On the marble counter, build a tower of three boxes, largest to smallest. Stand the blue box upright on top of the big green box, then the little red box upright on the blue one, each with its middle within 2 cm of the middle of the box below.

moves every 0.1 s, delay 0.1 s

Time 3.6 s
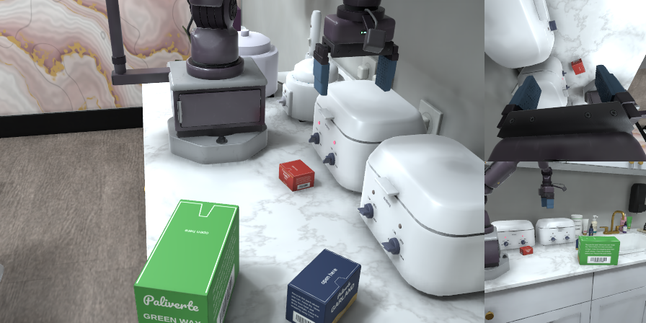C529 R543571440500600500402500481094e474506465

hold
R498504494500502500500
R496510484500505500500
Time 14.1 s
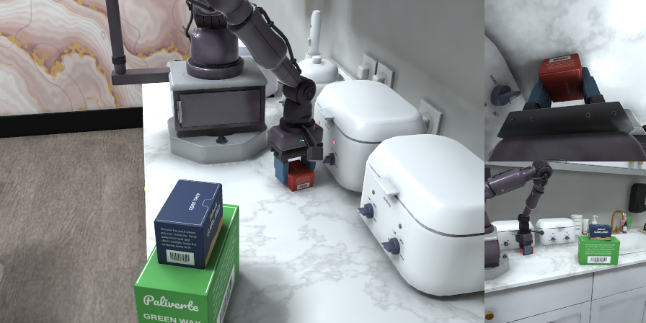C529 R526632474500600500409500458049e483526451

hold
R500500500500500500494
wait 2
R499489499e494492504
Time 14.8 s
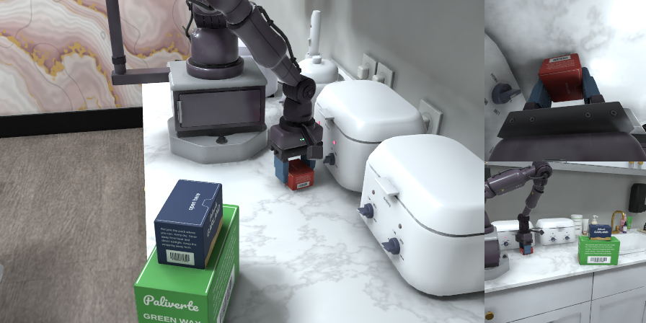C529 R526628474500600500409500458048e480521454

R491459482500504500500e473464525
R487459474500505500500e467469527
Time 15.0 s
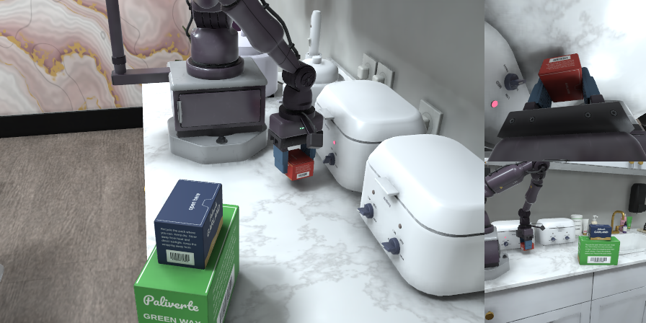C529 R525620471500600500408500460048e474513459

R484462467500507500500e466478525
R482467462500509500500
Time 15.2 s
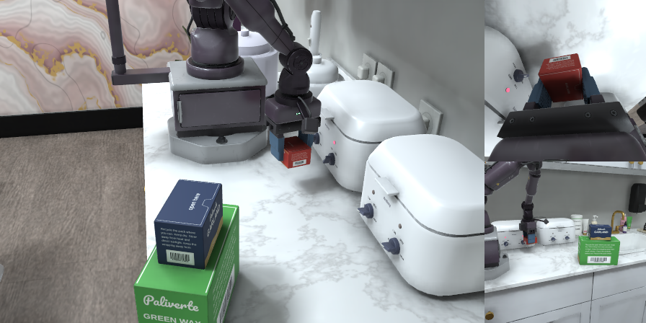C529 R522611464500600500407500464048e466508465

R481472458500509500500
R480475456500509500500
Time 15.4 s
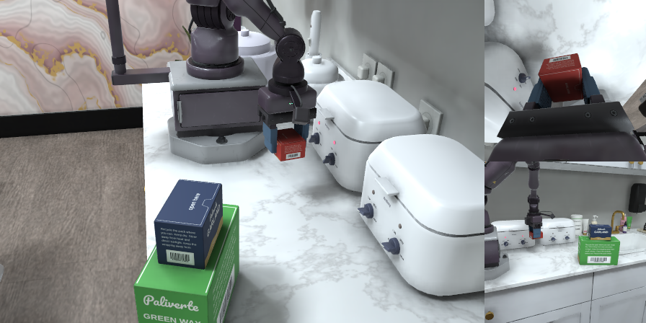C529 R517604456500600500404500471048e460506469

R478477456500510501500
R478477456500510501500
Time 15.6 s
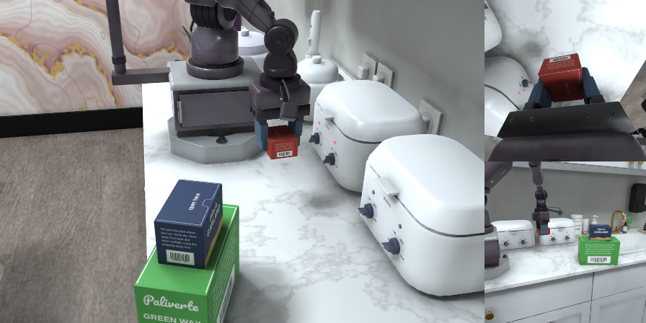C529 R513598446500600500402501478048e456506471

R479477455499510500500
R479478455499510500500
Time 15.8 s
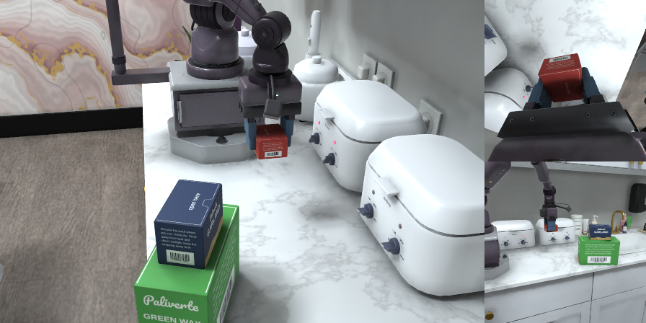C529 R508593436500600500401500485048e453507472

R479478456500510500500
R478478457500510500500
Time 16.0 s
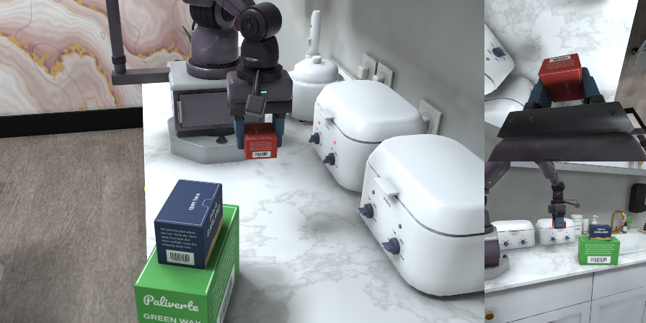C529 R504588426500600500400500493048e452509471

R479478456499510500500
R479478456499509501500
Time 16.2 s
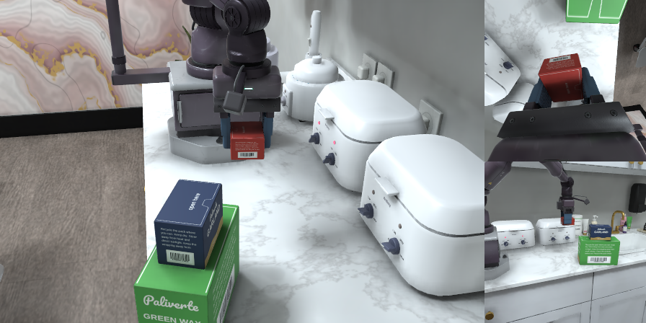C529 R499583416501600500400501501048e452511469

R479479456500509501500
R478481455500509500500
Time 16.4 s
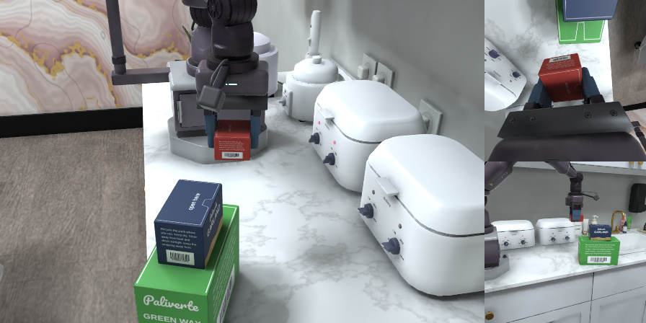C529 R494578406500600500400500508048e454513466

R479485455499508500500
R481495459499505501500
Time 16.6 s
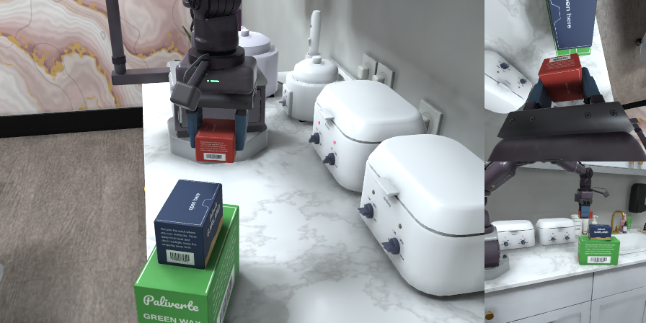C529 R489574396501600501401501515048e457518462

R484504467499503501500
R491509480
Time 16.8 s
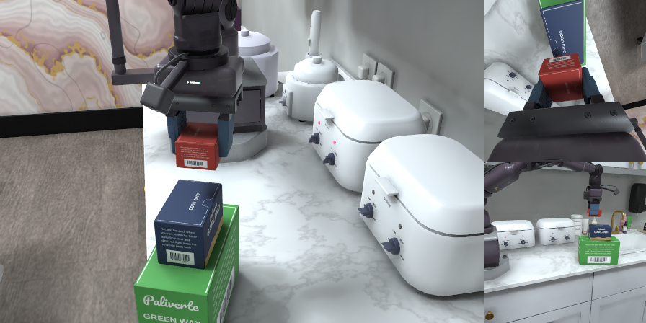C529 R485573388500600501402500518048e460523457

R496511492
R500507497
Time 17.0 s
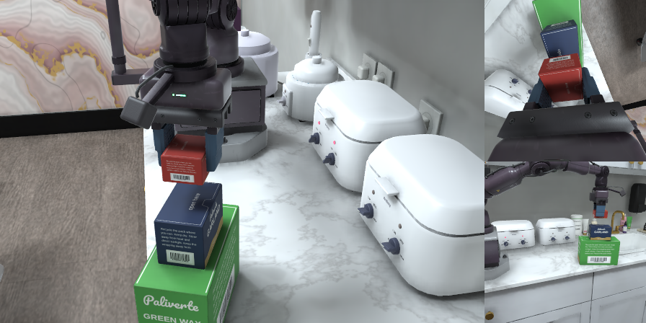C529 R484576384500600500402500519048e461525456

hold
hold
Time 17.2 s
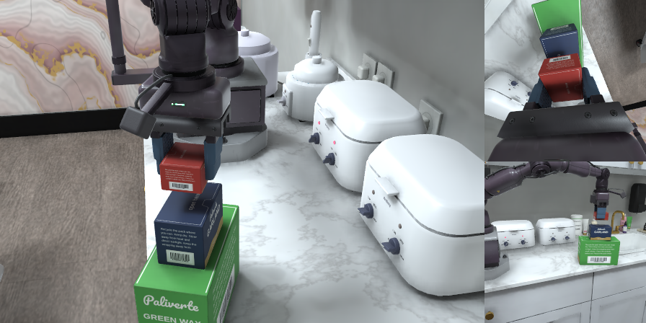C529 R484577384500600500402500519048e461525456

hold
R499507502
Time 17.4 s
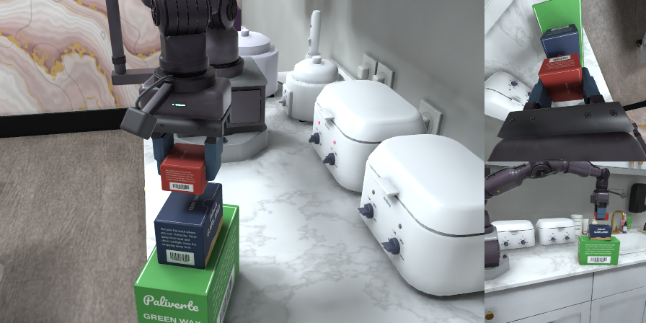C529 R484577384500600500402500519048e461525456

R499513504
R499514504
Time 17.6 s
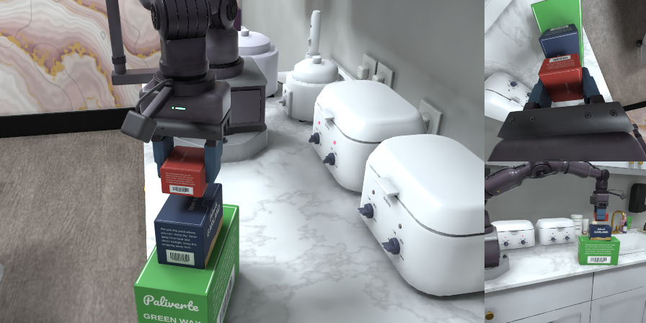C529 R483580385500600500402500519048e459525456

R500513502
R500511501
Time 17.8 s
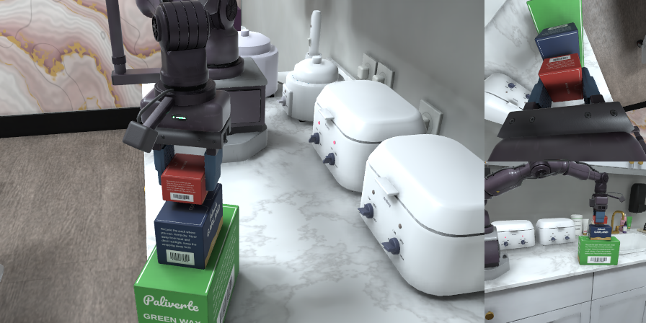C529 R483583385500600500402500519048e459526456

R500508500
hold
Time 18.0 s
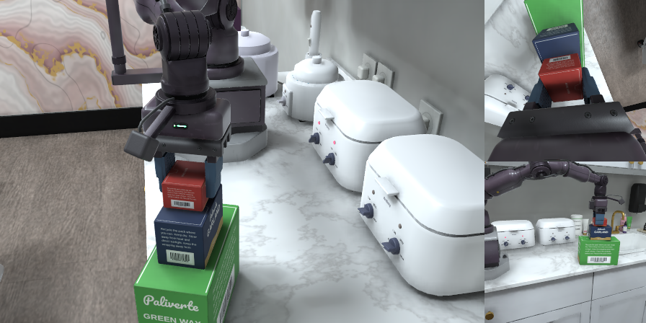C529 R483584385500600500402500519048e458527456

R500501500
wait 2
R500501500500500500530
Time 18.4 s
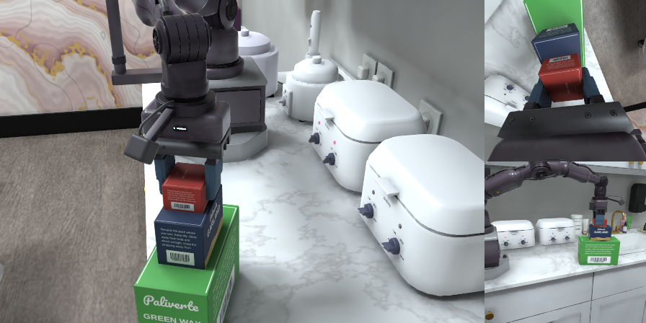C529 R483585385500600500402500519048e458527456

hold
hold
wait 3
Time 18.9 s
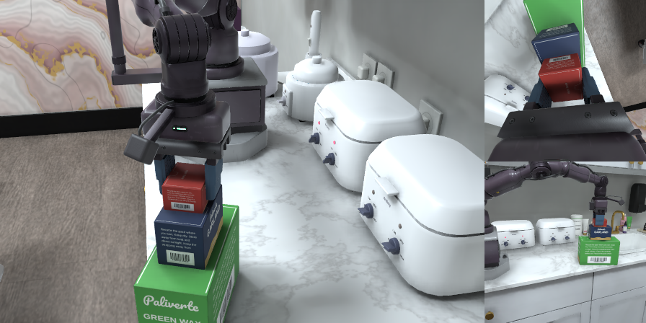C529 R483585385500600500402500519050e458527456

R500500500
hold
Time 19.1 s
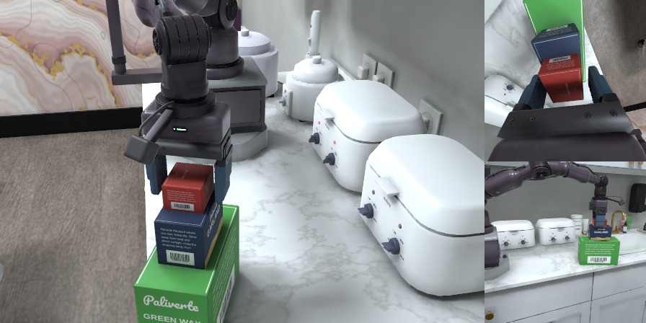C529 R483585385500600500402500519078e458527456

R500494500
R500485501
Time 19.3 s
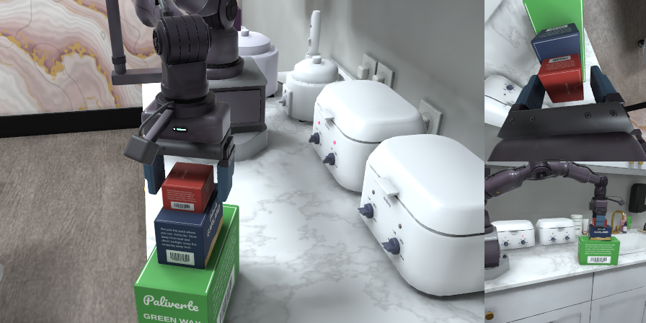C529 R483585386500600500402500519078e458527456

R500473504
R500463510
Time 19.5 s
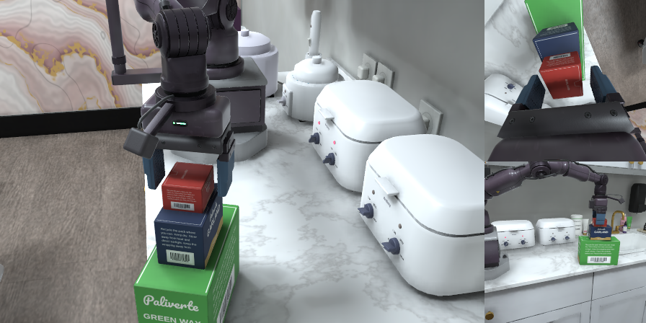C529 R483580386500600500402500519078e458524457

R500462518
R500467527
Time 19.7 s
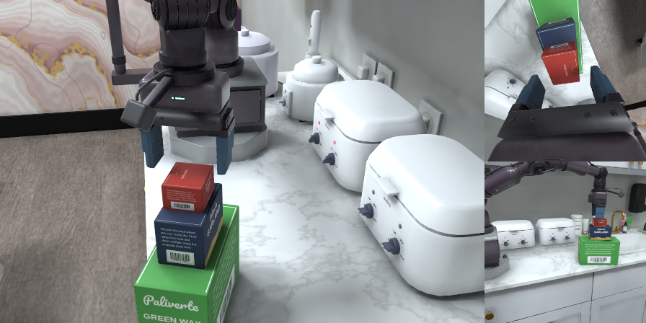C529 R483571389500600499402500519078e457518461

R500476528
R501486523
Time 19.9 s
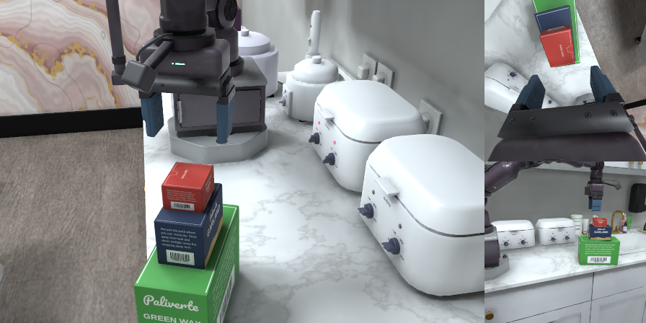C529 R483565395500600499402500519078e454513466

R501494515
R500499507
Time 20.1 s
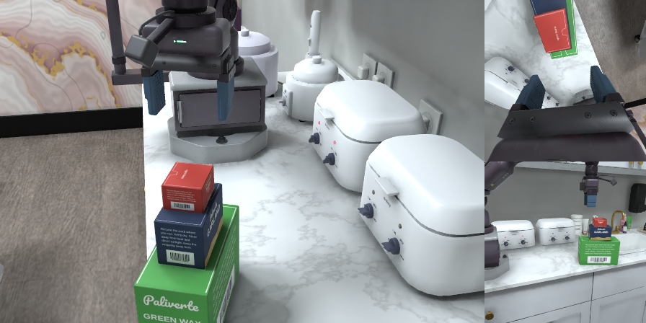C529 R483562400500600499402500519078e453510469

hold
R500500500
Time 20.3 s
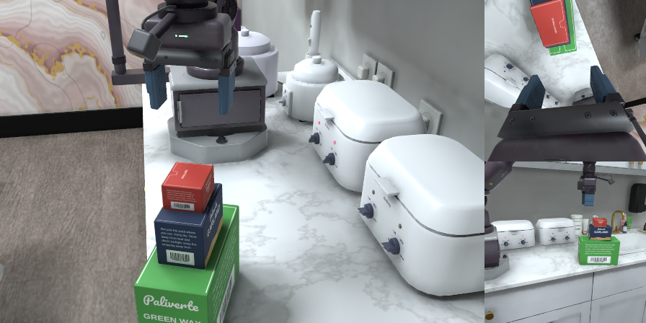C529 R483562401500600500402500519078e453510470

hold
hold
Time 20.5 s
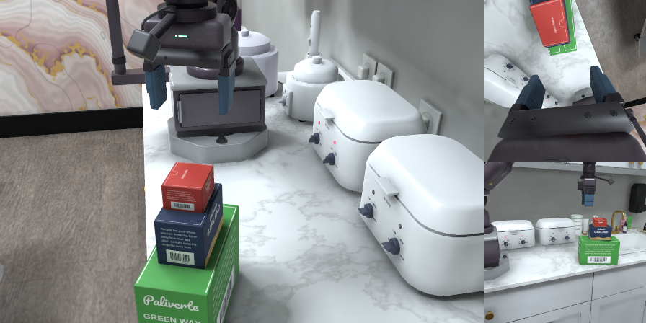C529 R483562401500600500402500519078e453510470

hold
hold
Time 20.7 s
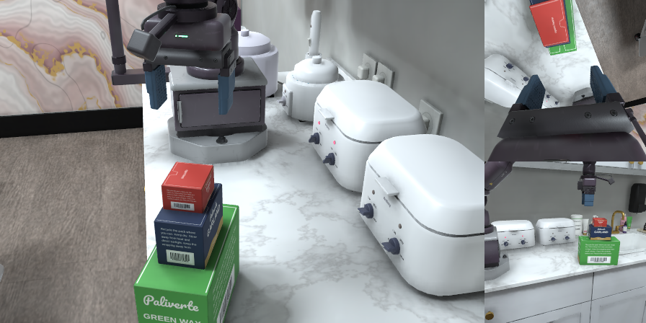C529 R483562401500600500402500519078e453510470

hold
hold
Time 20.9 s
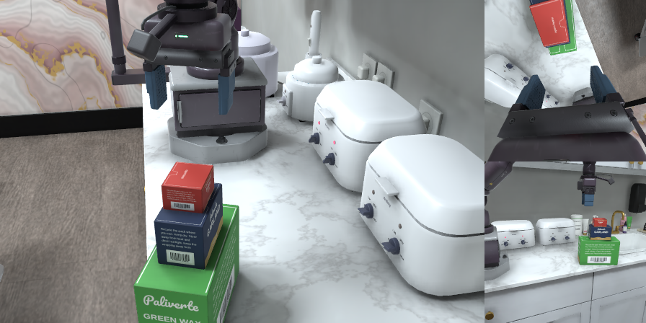C529 R483562401500600500402500519078e453510469

hold
hold
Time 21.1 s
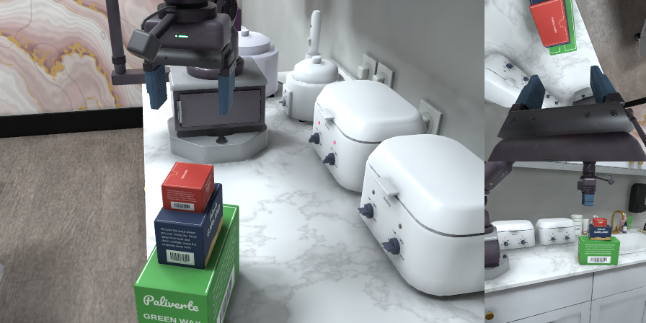C529 R483562401500600500402500519078e453510469

done
